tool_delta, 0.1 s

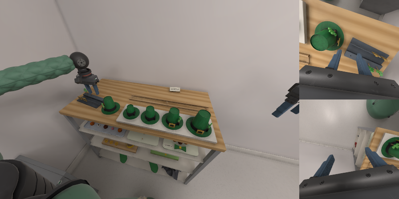R 561 301 281, 0 100 0, -98 0 -19, 89. L -375 390 547, 1 100 -1, -98 1 20, 43. Base. Head 14 39. Camera 518, 0 64 77, 100 0 0

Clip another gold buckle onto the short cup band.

R500500500500500500500 L492558508499499511500 E501500
